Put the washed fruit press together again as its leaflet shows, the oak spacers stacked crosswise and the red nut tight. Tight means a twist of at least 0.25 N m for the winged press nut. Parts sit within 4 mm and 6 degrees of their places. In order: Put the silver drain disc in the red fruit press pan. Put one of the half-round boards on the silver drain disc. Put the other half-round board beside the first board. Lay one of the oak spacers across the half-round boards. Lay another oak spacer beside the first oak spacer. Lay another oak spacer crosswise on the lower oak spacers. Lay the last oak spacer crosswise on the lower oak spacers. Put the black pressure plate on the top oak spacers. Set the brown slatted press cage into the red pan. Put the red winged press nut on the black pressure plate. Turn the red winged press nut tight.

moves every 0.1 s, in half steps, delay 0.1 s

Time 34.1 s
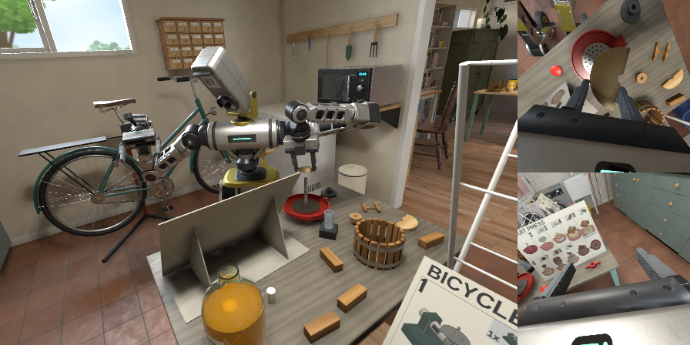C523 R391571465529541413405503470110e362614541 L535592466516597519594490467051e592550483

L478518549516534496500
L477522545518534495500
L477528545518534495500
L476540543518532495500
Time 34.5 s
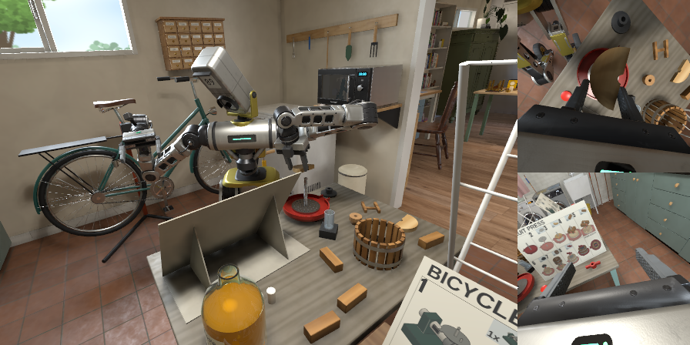C523 R391571465529541413405503470110e361614541 L530596477526594524582492444051e586549477

L477552541518530495500e458510456
L484572530518526495500e462524457
L492584514514522497500e471542462
L502578499508514499500e489546476
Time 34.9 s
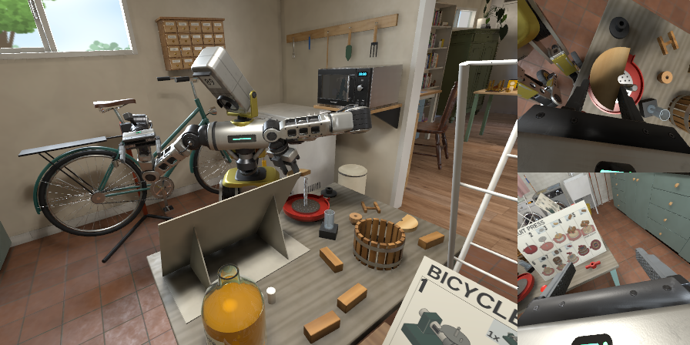C523 R391571465529541413405503470110e361614541 L525607485535589529567497426051e578552468

L507558491e501536491
L506534489e506520500
L503516492500500500500e504508500
L501506497
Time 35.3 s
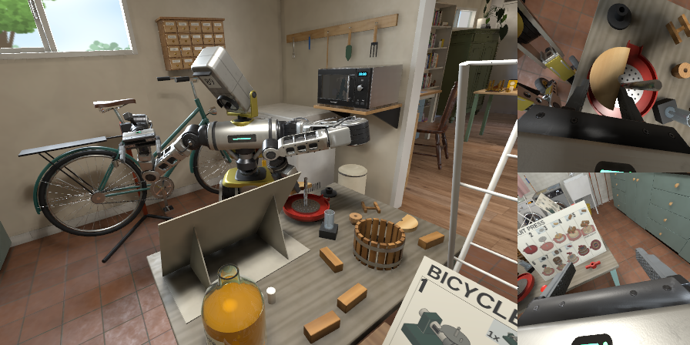C523 R391571465529541413405503470110e362614541 L526620484538588530563500422051e577560464

hold
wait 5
L499498498
hold
hold
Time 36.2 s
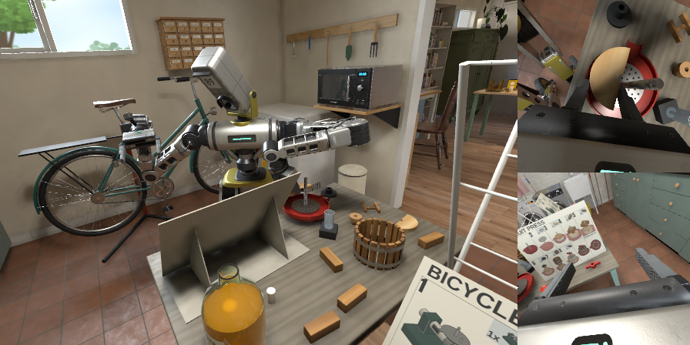C523 R391571465529541413405503470110e361614541 L526621484538587530563500422051e577560464

hold
L502510495
L505522490
L507534485500498500500
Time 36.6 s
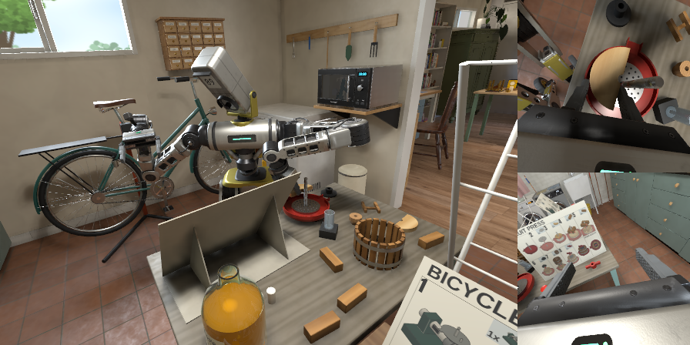C523 R391571465529541413405503470110e361614541 L527622483538587530563500422051e577561464

L510540481
L508538482
L508530486
L505520490
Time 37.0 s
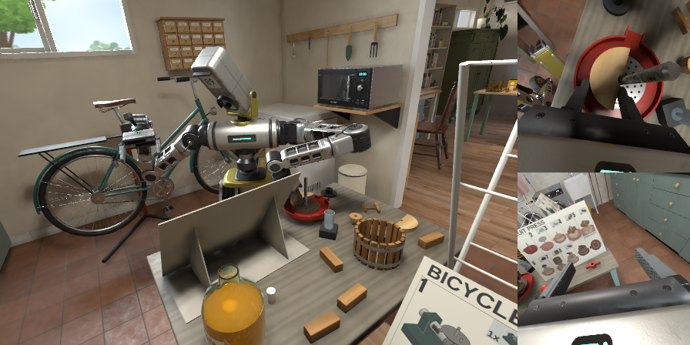C523 R391571465529541413405503470110e361614541 L528630479538587531563500423051e578565465

L504514494
L503508497
L502504499500500500513
L502502499
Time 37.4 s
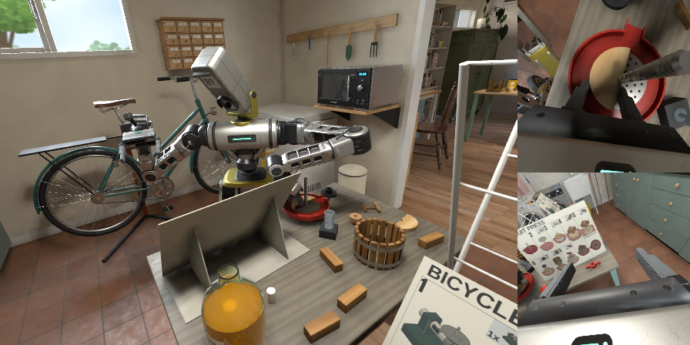C523 R391571465529541413405503470110e361614541 L529633478538587531563500422052e578567465

hold
hold
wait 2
L497492497
L494480496
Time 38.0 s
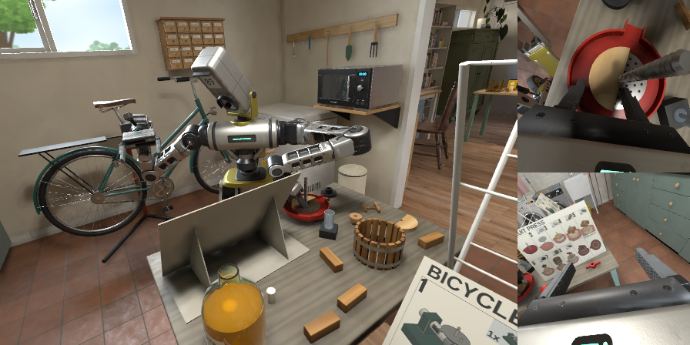C523 R391571465529541413405503470110e361614541 L529633478537587531563500422064e579567465

L490458491
L489440483498498501500e492462501
L504440466491492504500
L525452454483488506503
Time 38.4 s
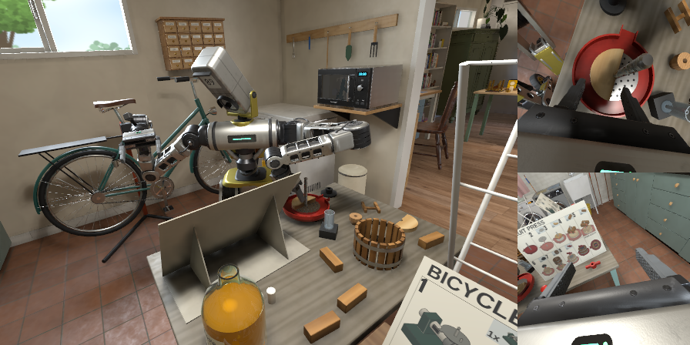C523 R391571465529541413405503470110e361614541 L527623475537588530564499423064e578563465

L540468453476484509500
L543478456472482511500
L541486463470480511500
L539490468470478511504
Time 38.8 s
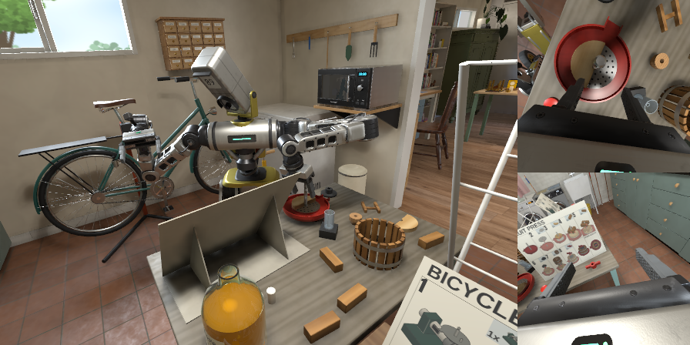C523 R391571465529541413405503470110e361614541 L536616465527595517573491433067e588559475

L538492471469478510500
L541494472471478509503
L541494474471476509500
L544494475469476510503
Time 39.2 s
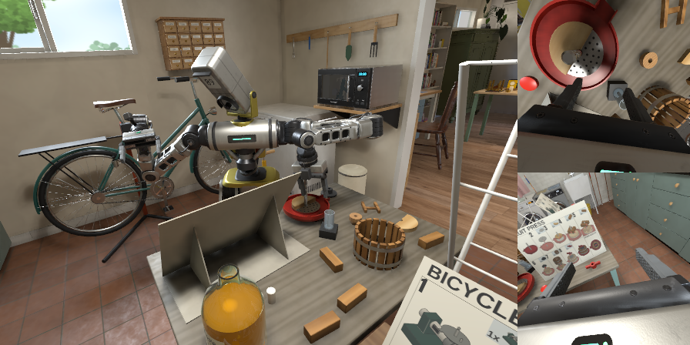C523 R391571465529541413405503470110e361614541 L544615459518598500584484449074e598562489

L546494476469476510500
L551496476471476509503
L553498477472474506500
L558498478474474506503
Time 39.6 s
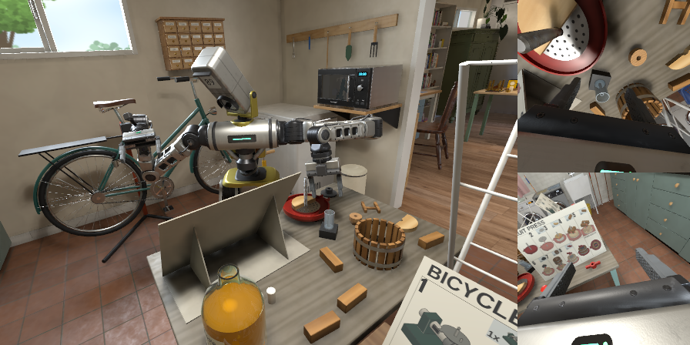C523 R391571465529541413405503470110e361614541 L554614454513597481593481469080e605567504

L565498480476472505500
L569498480480468503505
L575500482484466502500
L582502484488464502504
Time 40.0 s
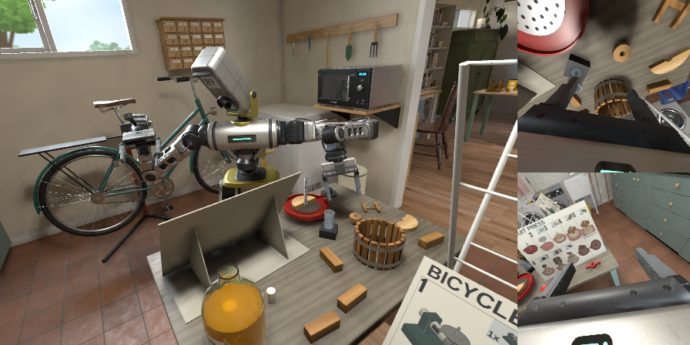C523 R391571465529541413405503470110e361614541 L568613449516594468598481493088e608572518

L585506487497462503500
L584508490505462507504
L578510492510466509500
L574510493512468510503
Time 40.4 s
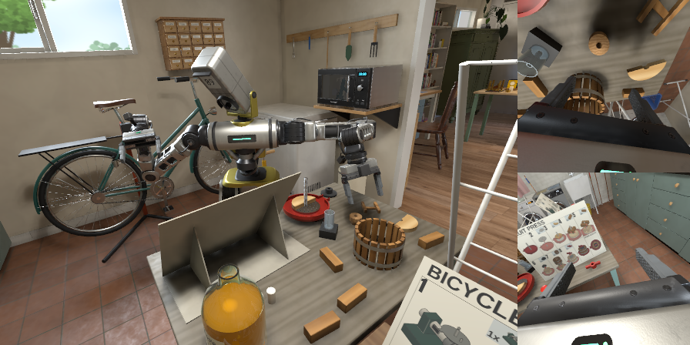C523 R391571465529541413405503470110e361614541 L586615447520594473597485520096e608574525

L568510493518470513500
L564512495521470516503
L560514494519472516500
L558514495520474518504
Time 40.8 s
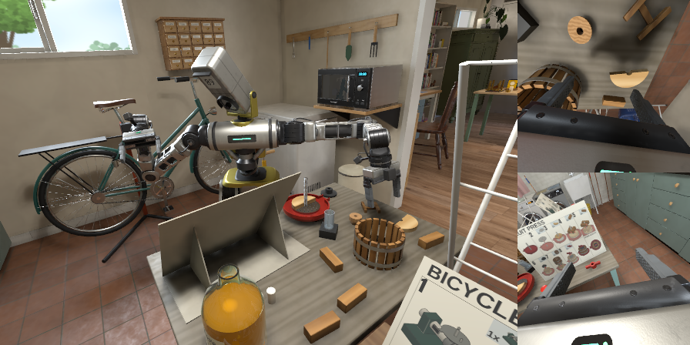C523 R391571465529541413405503470110e361614541 L601617445514598490591491540102e608573522

L556514496520474518500
L557516493520474520504
L565522490519476521500
Re501500502 L571528490519478521500e487484438
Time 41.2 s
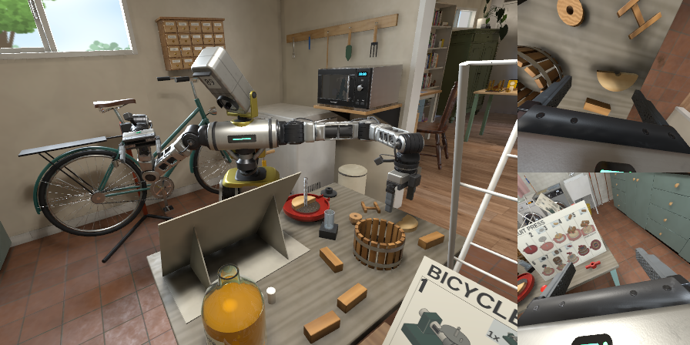C523 R391571465529541413405503470110e361614541 L613621444499600506583497556110e607572514

L571532490515482516500
L564530488507488508500
L539534496503494503500
L515528501
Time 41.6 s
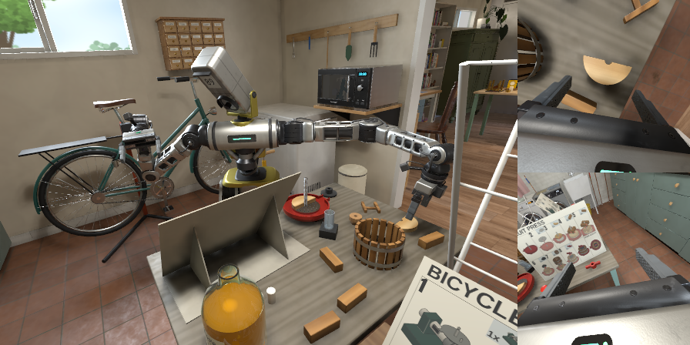C523 R391571465529541413405503470110e362614541 L627627442488598514576500565110e604569501

L503518501
L501510502
hold
hold
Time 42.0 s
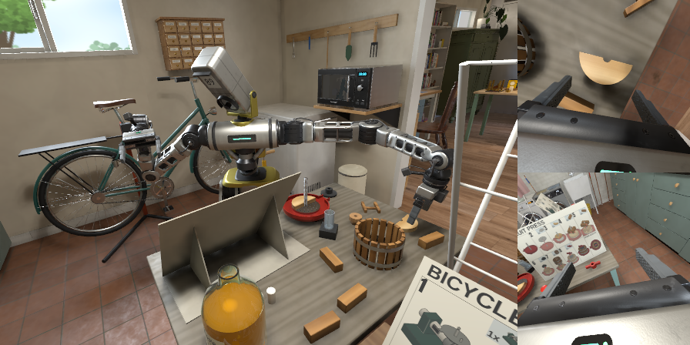C523 R391571465529541413405503470110e361614541 L627631442488598514576500565110e604570500

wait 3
L498510501
L494522502500502500500
L488534507
L485540510501502502500
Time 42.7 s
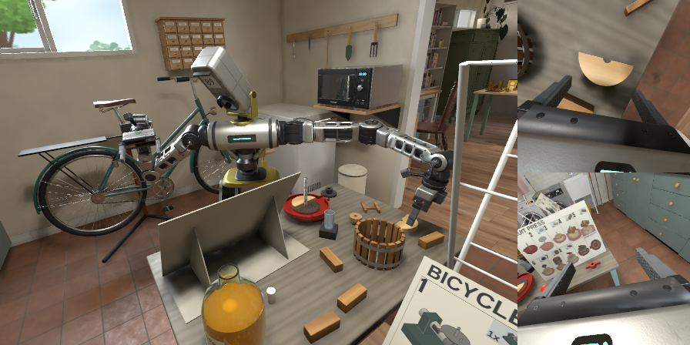C523 R391571465529541413405503470110e361614541 L627633443488598514576500564110e604571500

L484538515
L486530514
L490520512
L493514509
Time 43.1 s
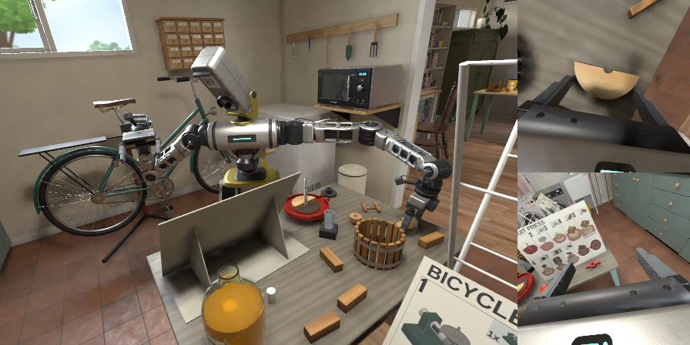C523 R391571465529541413405503470110e361614541 L624641445487598515577500564110e605572503

L494508507
L497504503
L499502503
hold
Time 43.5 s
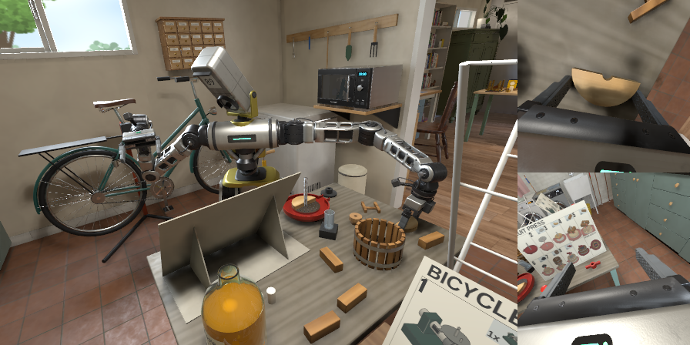C523 R391571465529541413405503470110e361614541 L623643447487598515577500564110e605573505

hold
L500498500500500500492
hold
L500500500
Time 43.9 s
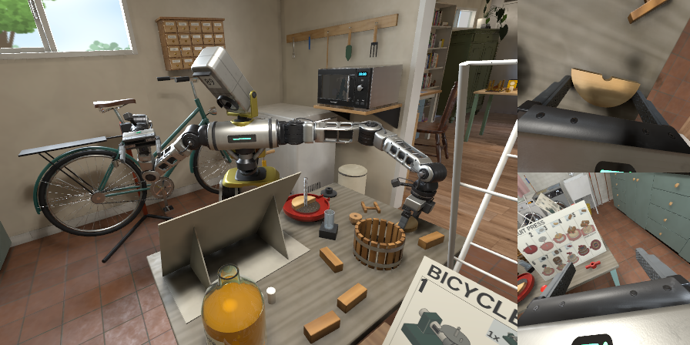C523 R391571465529541413405503470110e361614541 L622643447487598515577500564107e605573505

hold
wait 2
L500492500
L498480501
L487460501
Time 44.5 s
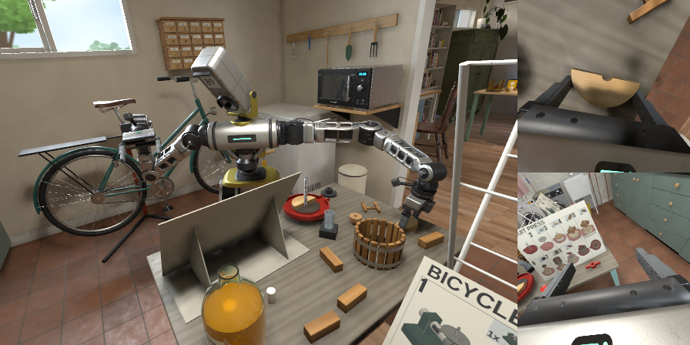C523 R391571465529541413405503470110e361614541 L622642447487598515577500564107e605573505

L470444505
L442438509502502499500
L418440516502502499500
L406448518500504500500
